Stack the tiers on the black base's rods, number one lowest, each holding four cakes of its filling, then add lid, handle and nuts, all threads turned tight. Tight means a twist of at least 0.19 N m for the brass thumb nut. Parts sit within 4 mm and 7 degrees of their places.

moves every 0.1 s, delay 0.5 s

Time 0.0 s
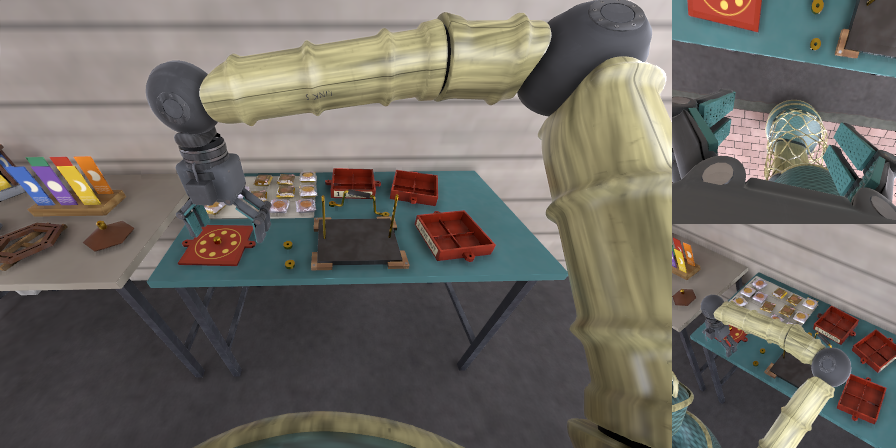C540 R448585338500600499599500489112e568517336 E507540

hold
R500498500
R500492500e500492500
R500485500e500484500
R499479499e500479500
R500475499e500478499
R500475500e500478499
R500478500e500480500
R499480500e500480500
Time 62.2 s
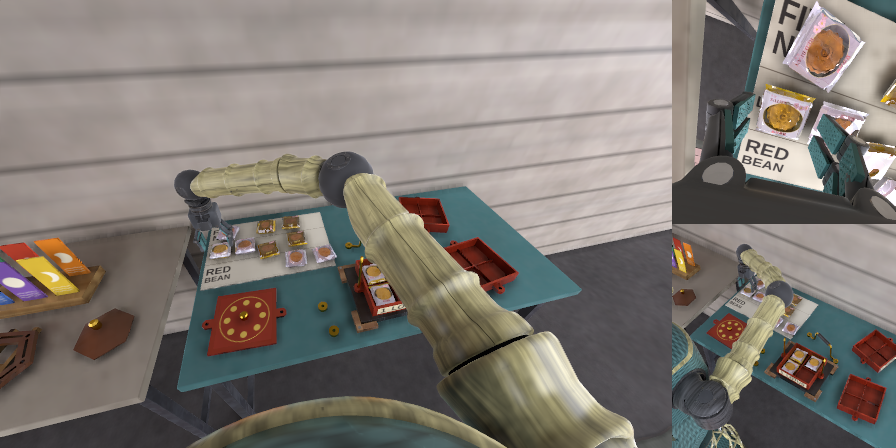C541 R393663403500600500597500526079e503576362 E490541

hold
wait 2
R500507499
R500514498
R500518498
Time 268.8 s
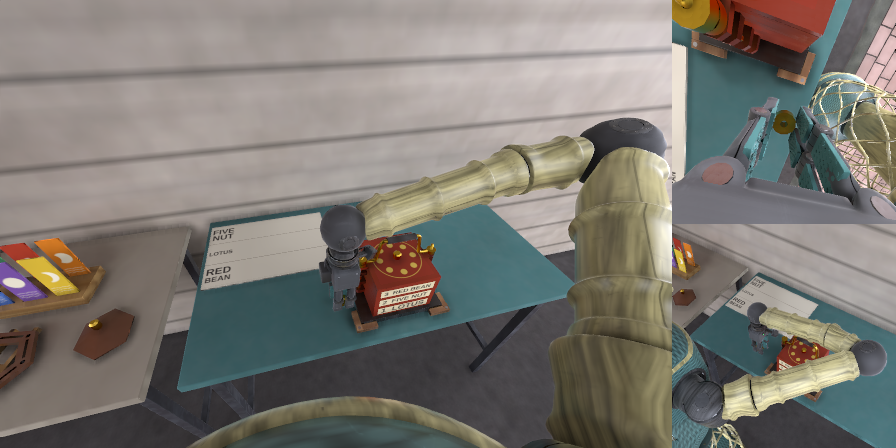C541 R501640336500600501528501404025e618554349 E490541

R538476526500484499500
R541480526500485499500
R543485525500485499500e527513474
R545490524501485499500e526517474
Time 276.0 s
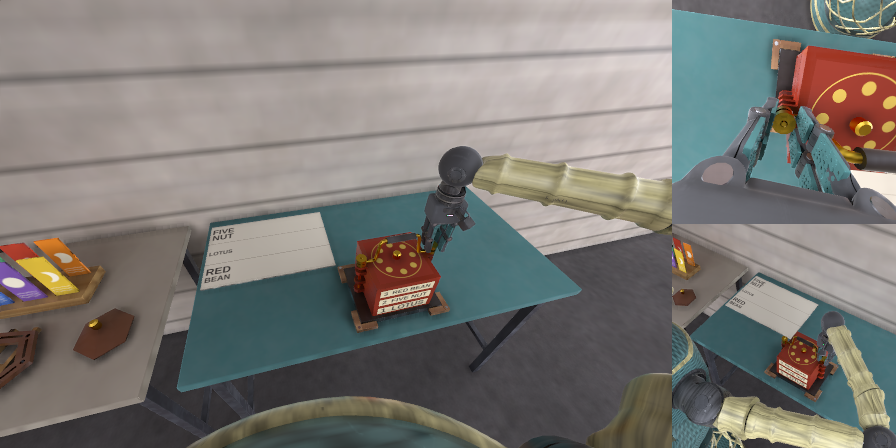C541 R564631373500600500400500501032e664568304 E490541

R499491500500468500500
R499497500500457499500e500502501
R500500500499452499500
R500500500499450500500
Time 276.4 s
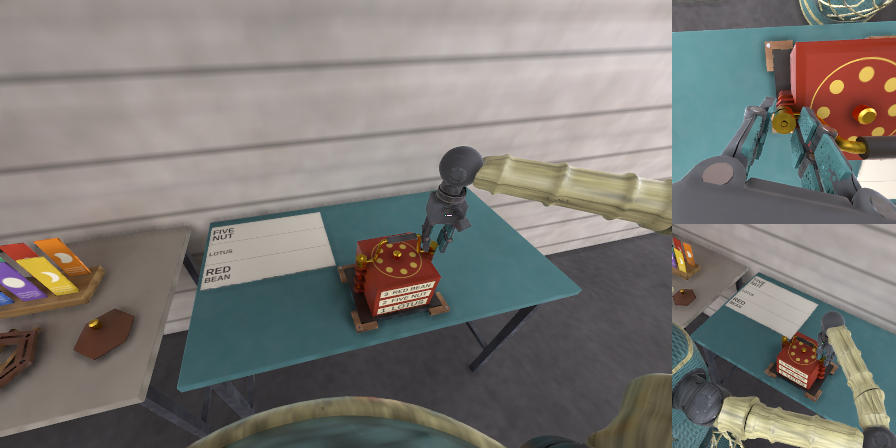C541 R564631372500600500400500510031e664568304 E490541

R499499500500450500500
R499499499500450500500
R499499500500450500500e500502500
R500500500500451500500
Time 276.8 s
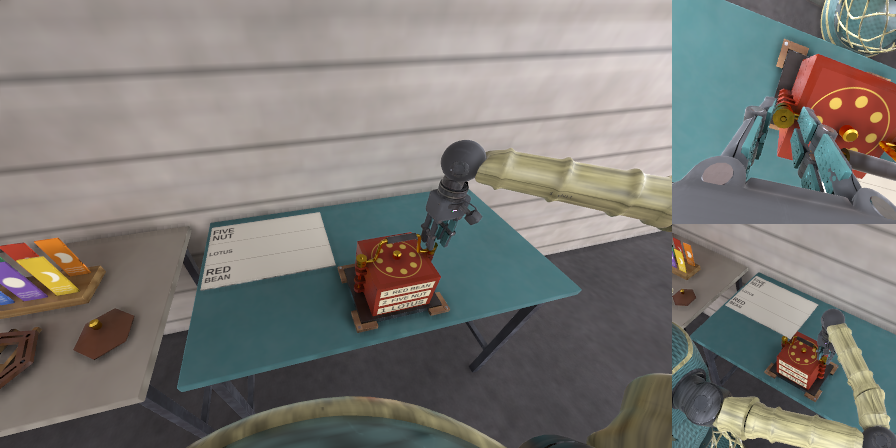C541 R564627373500600501406500465031e664568304 E490541

R500500500500451499500
R499499500500450499500
R498499500500450500500e500504501
R499500499500451500500
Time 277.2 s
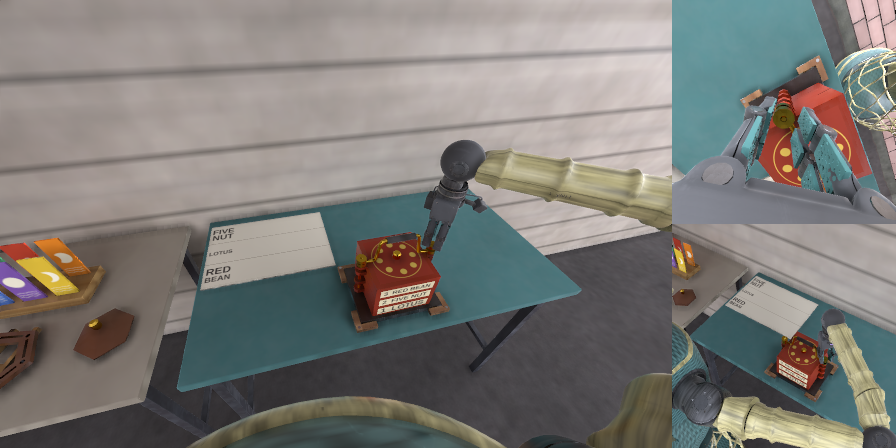C541 R564627372500600500456500410031e664568304 E490541

R500501499500451500500
R500500500500450499500
R499499500500450499500
R499499500499450500500
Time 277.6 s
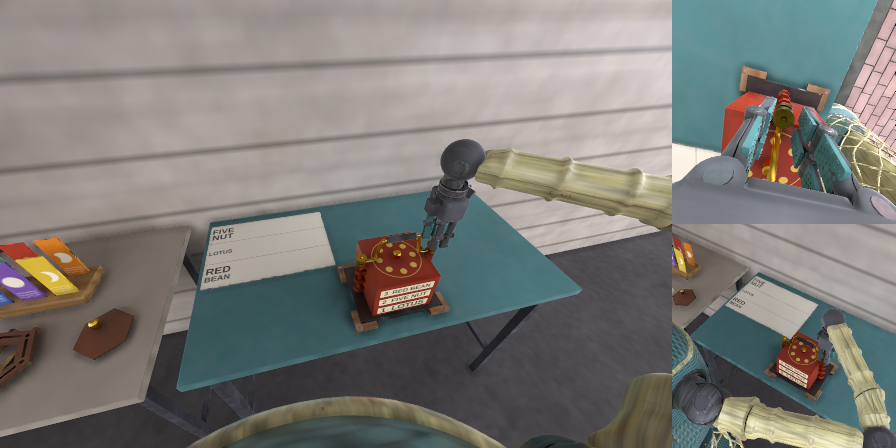C541 R564627373500600500529500404031e664567304 E490541

R500499500499450500505e501504500
R500500500500451500500
R499502499500454499500
R499507499500464499500
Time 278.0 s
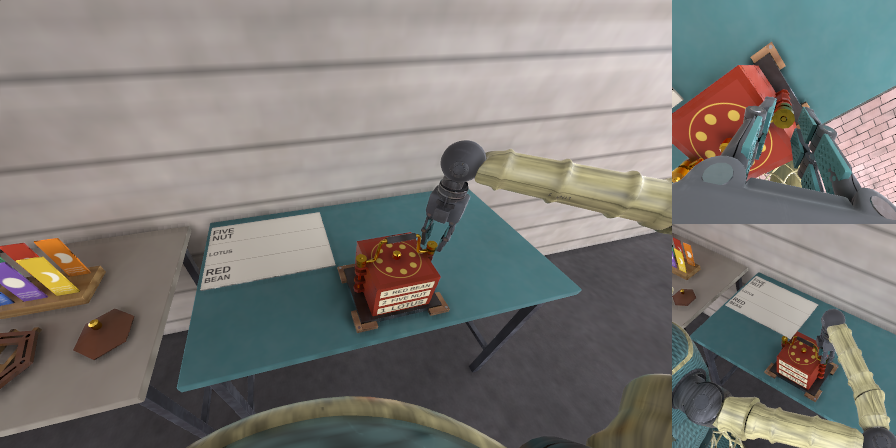C541 R564628372500600500587500450031e664569304 E490541

R499511500500477500500
R500508500500489500500
R500503500
R499500499
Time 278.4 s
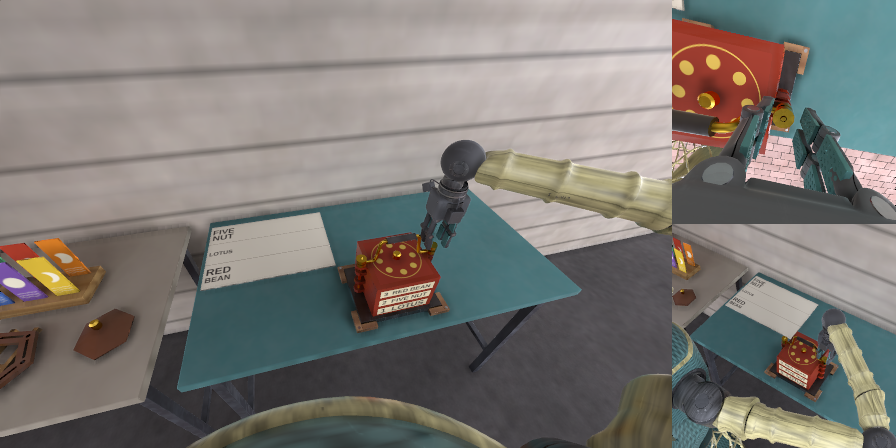C541 R564628373500600500597501523036e664570304 E490541

R499499499500501500464
hold
hold
hold
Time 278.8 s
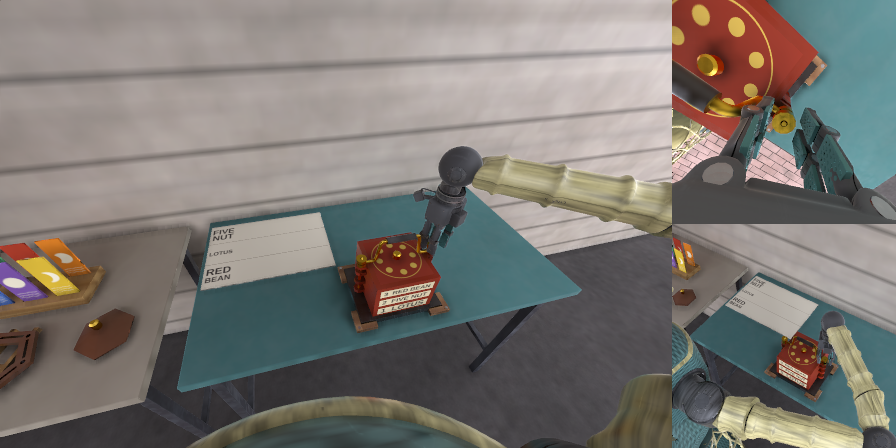C541 R564631372500600500581500558036e664570305 E490541

hold
hold
hold
hold
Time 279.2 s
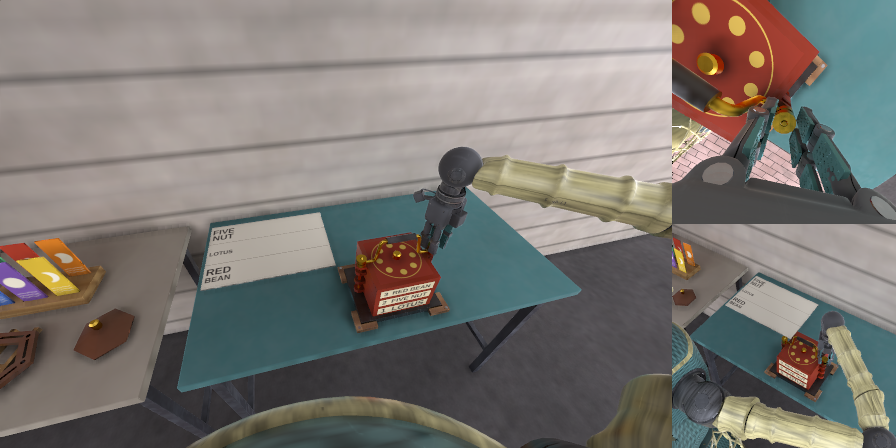C541 R564631372500600500582500558026e664570305 E490541

R499500500500503500500
R499500500500521500500
R499500500501541500500
R499500500501549500500e501502499
R500500500500550500500
R500500500500551501500
R500500500501551500500
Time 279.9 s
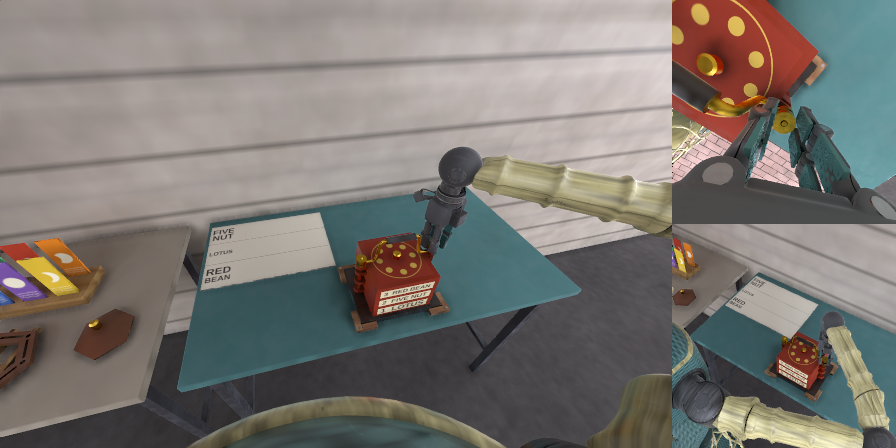C541 R564631372500600500583500556025e664570305 E490541

R500500500501551500500
R500500500500551500500
R500500500500551500500e501503500
R500500500501551500500
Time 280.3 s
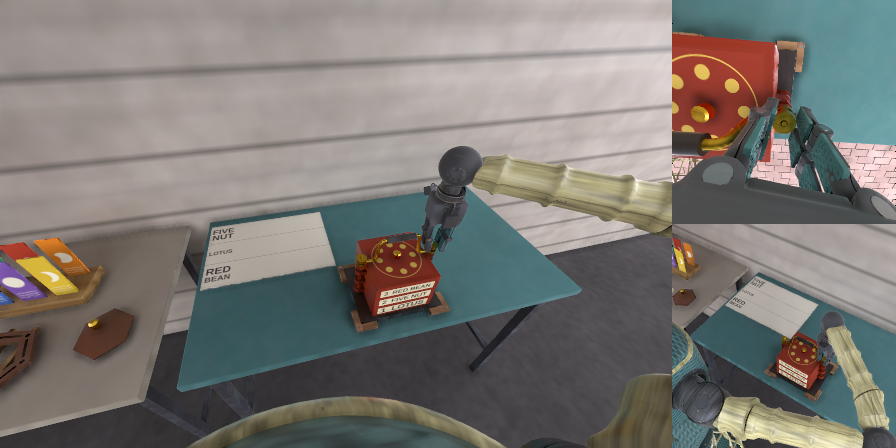C541 R564631372500600500600500492025e664570305 E490541

R500500500501551500500
R500500500501551500500
R500500500501551500500
R500500500501551500500
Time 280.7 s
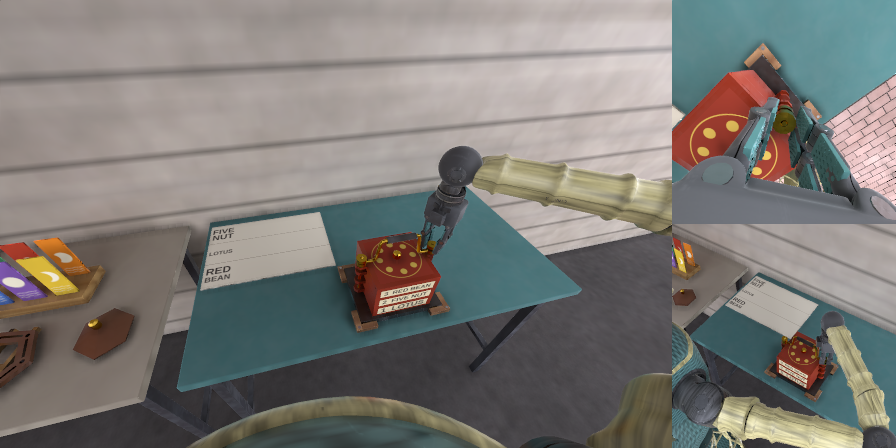C541 R564631372500600500565499424025e664569305 E490541

R500499500501551500500
R500499500501551500500e501503499
R500499499501551500500
R500499499501551500500
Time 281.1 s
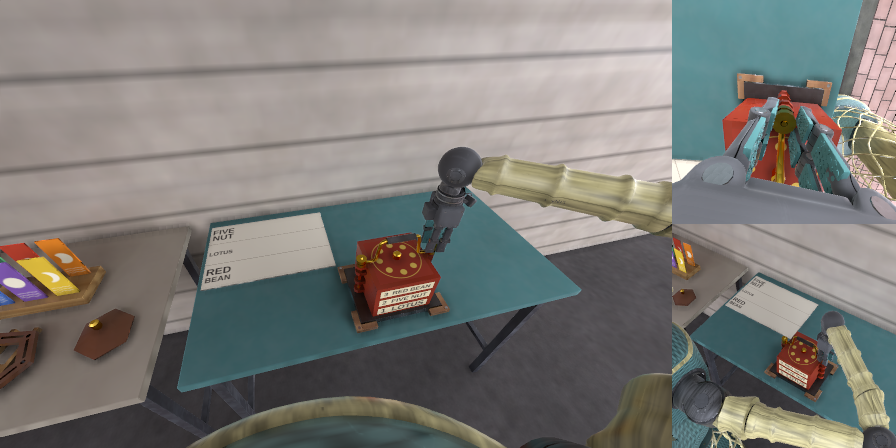C541 R564632372500600499494499400025e664570305 E490541

R499499499501551500500
R499499500500547500510
R499499500500529500506
hold
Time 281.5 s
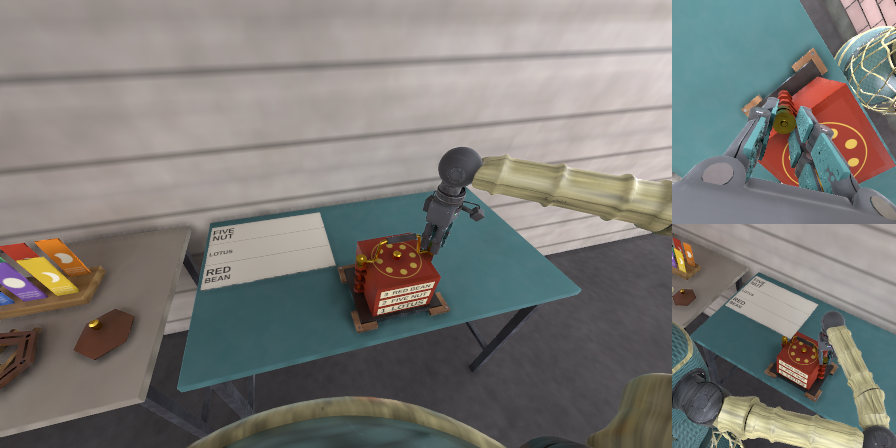C541 R564632372500600499426499433025e664570305 E490541

R499500499
R500499499500499500500
R500493500500492500500
R499487500500483500500
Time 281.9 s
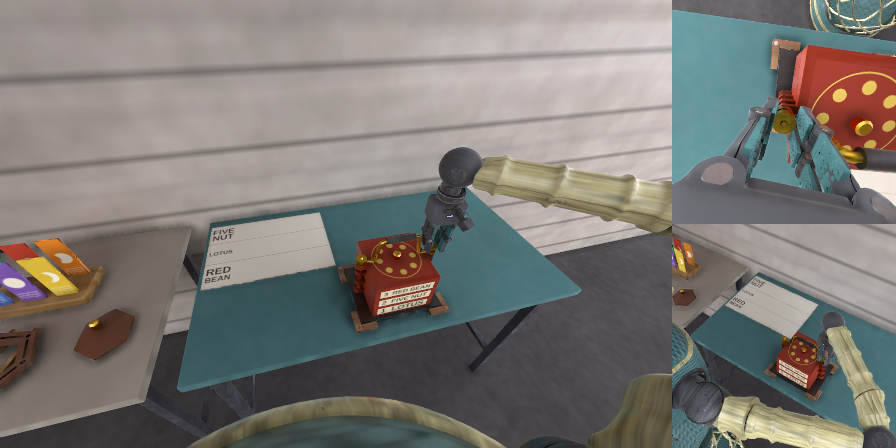C541 R564632373500600500400500502028e664569304 E490541

R499490499500469499500
R499496499500456499500e501504500
R499499500500451500500
R500501500499451500500
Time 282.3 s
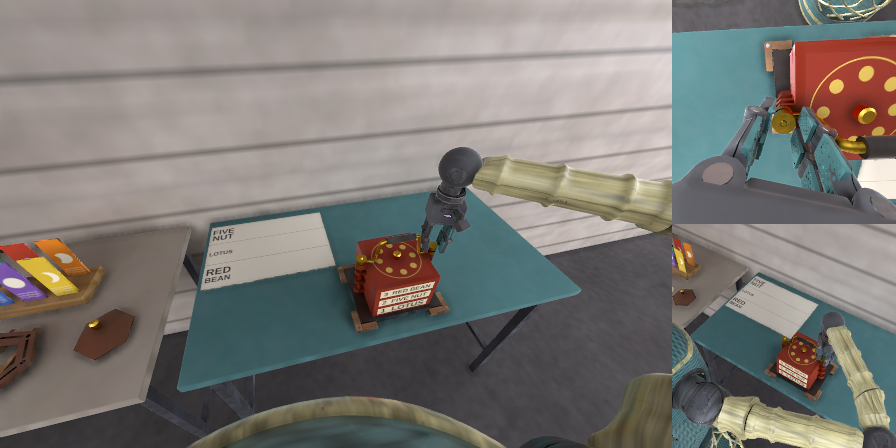C541 R564631372500600500401500510031e664569304 E490541

R500499500500451500500
R499499500500451500500
R499500500500451499500
R499500500500450499500
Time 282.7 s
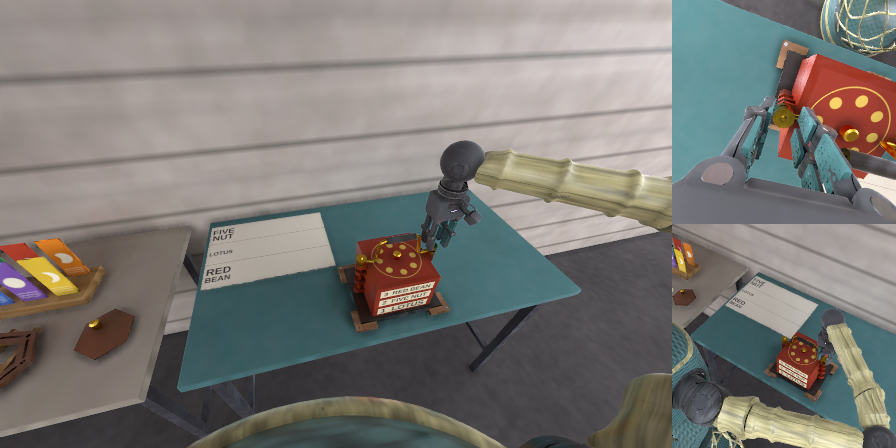C541 R564628372500600500406500466031e664568304 E490541

R499500500500450500500e500503500
R500500499500451500500
R500500499500451500500
R499499500500451499500
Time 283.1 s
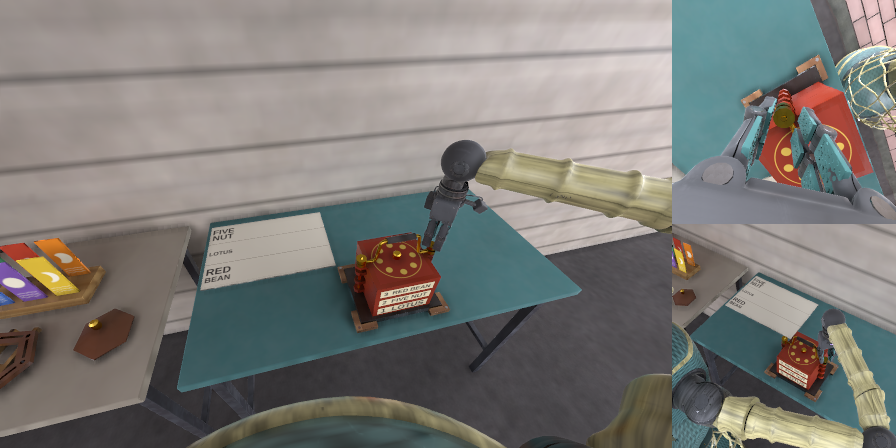C541 R564628372500600500454500411031e664569304 E490541

R499499500500451499500
R499499500499450500500e500504501
R500500500499450500500
R500500500500451499500
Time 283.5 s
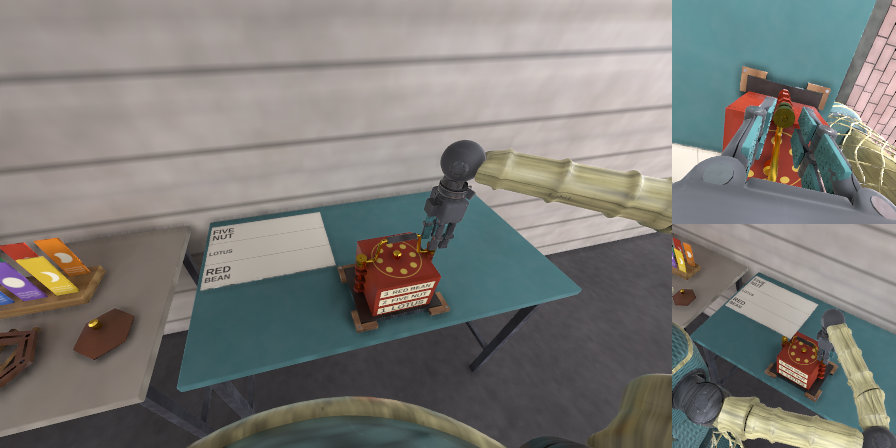C541 R564628372500600500527500404031e664569304 E490541

R499499499500451499505
R499499499500451500500
R500502500500453500500
R500508500500464500500
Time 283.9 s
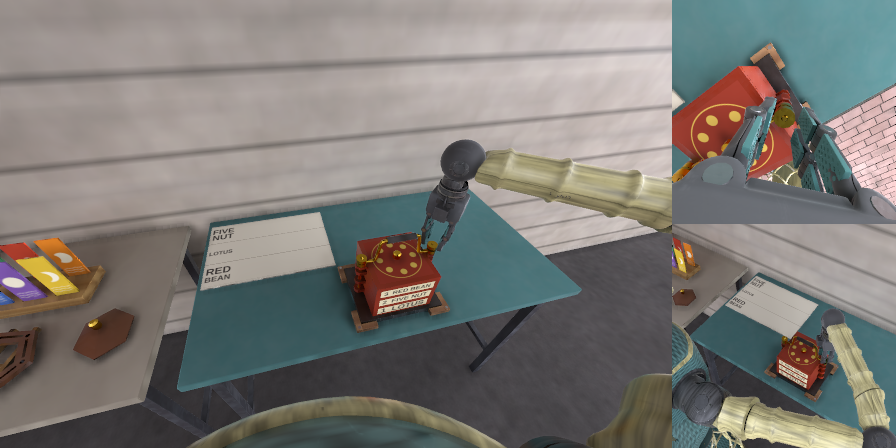C541 R564627372500600500586500448031e664569304 E490541

R499513500500477500500e500506501
R499509500500489500500e500507501
Re500502500
hold
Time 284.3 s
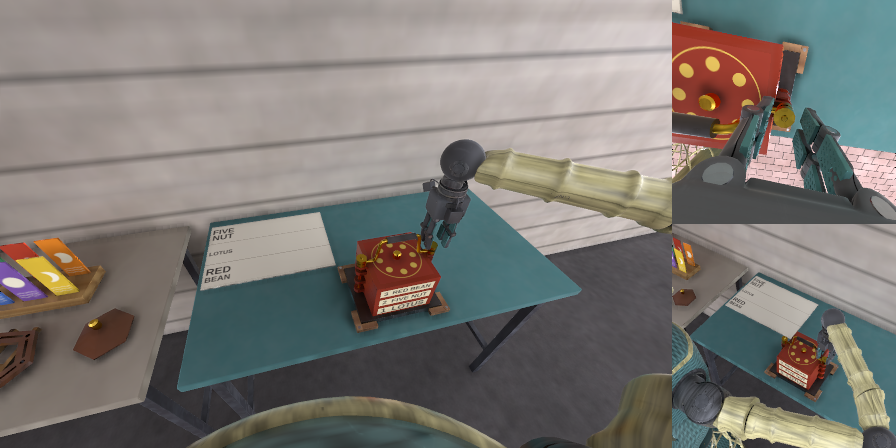C541 R564627372500600500598500520036e664569304 E490541

R499499499500501500464
hold
hold
hold
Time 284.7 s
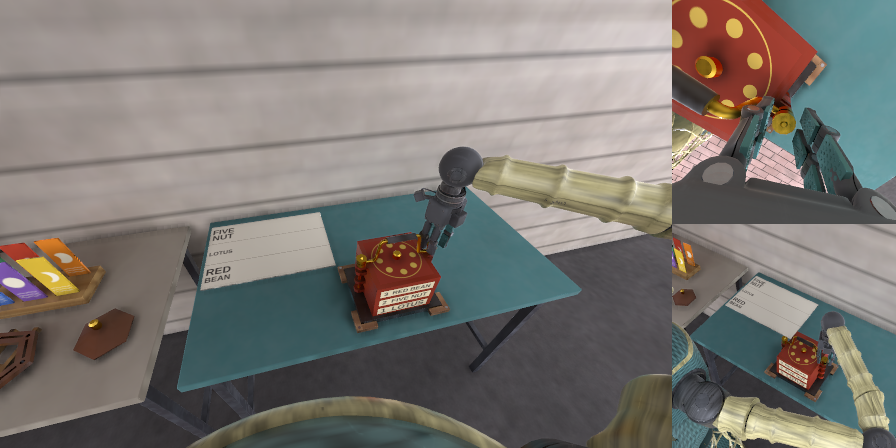C541 R564632372500600500583500556036e664571304 E490541

hold
hold
hold
hold
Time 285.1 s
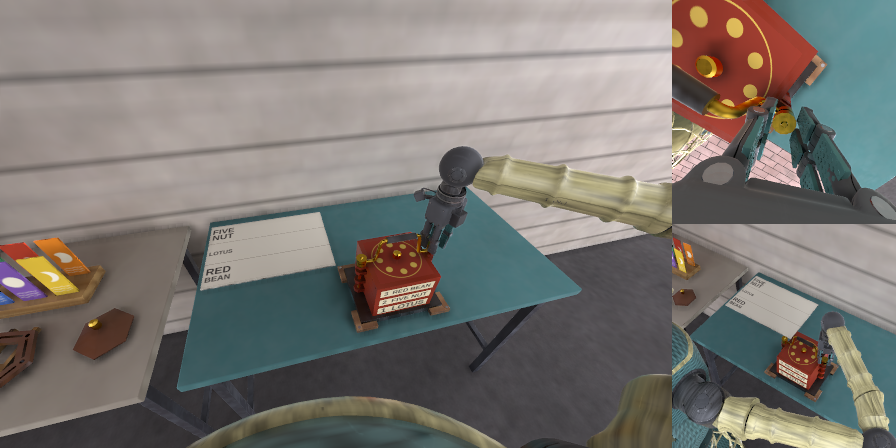C541 R564631372500600500583500556026e664571304 E490541

R500500500500521500500
R499500500500543500500
R499499500500550500500
R499499500500550500500
R500499500501551500500e500503500
R500499500501551500500
R500499500500551500500
